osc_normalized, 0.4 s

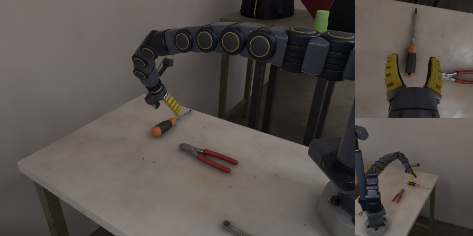R 436 356 79, 32 -35 -88, -70 -71 3, 59. Camera -398 450 526, 86 -13 -50, -16 -99 -1

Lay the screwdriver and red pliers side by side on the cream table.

[0.009, 0.021, -0.156, 0.000, 0.001, -0.014, -0.31]
